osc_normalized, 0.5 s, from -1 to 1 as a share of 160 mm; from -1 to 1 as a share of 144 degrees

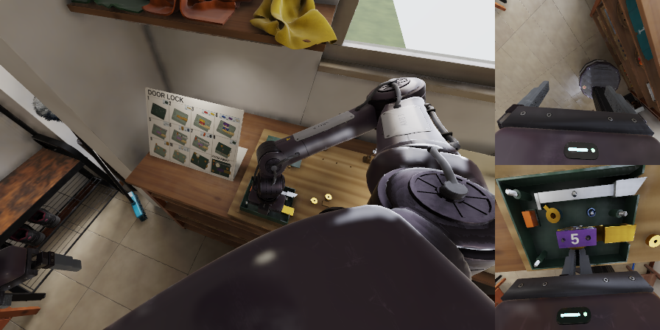R 295 -213 46, -1 0 -100, -77 -64 1, 7. L 334 311 264, 0 0 -100, 0 -100 0, 110. Base. Head -30 56. Camera 116 -36 697, 49 -29 -83, -50 -86 0

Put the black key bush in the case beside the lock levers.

[0.007, -0.008, 0.114, 0.000, 0.000, -0.003, 0.22, -0.004, -0.001, 0.001, 0.000, 0.000, 0.000, -1.00, 0.000, 0.000, 0.000, 0.000, 0.000]
